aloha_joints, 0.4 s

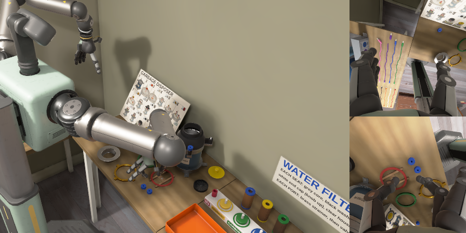R joints 109 80 -128 134 -73 -11 -4, 328 -361 107, 0 0 -100, -83 56 0, 37, tips 0 -28 145, 23 103 129, 0 26 147, -23 102 129. L joints 140 40 -126 114 -74 33 -114, 476 236 349, 0 0 -100, 0 -100 0, 126, tips 0 76 145, 23 -74 147, 0 -74 147, -23 -74 147. Torso joints 776. Base. Camera -437 -1033 1201, 64 48 -60, 64 -76 7
[2.442, 0.706, -2.204, 1.993, -1.300, 0.572, -1.984, 1.00, 0.000, 0.076, 0.145, 0.023, -0.074, 0.147, 0.000, -0.074, 0.147, -0.023, -0.074, 0.147, 1.906, 1.393, -2.235, 2.346, -1.281, -0.190, -0.067, 0.29, 0.000, -0.028, 0.145, 0.023, 0.103, 0.129, 0.000, 0.026, 0.147, -0.023, 0.102, 0.129, 0.776, 0.000, 0.000, 0.000]

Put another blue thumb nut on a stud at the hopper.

[2.442, 0.704, -2.201, 1.988, -1.305, 0.576, -1.989, 1.00, 0.000, 0.076, 0.145, 0.023, -0.074, 0.147, 0.000, -0.074, 0.147, -0.023, -0.074, 0.147, 1.757, 1.448, -2.233, 2.338, -1.184, -0.313, -0.176, 0.29, 0.000, -0.028, 0.145, 0.023, 0.103, 0.129, 0.000, 0.026, 0.147, -0.023, 0.102, 0.129, 0.773, 0.000, 0.000, 0.000]
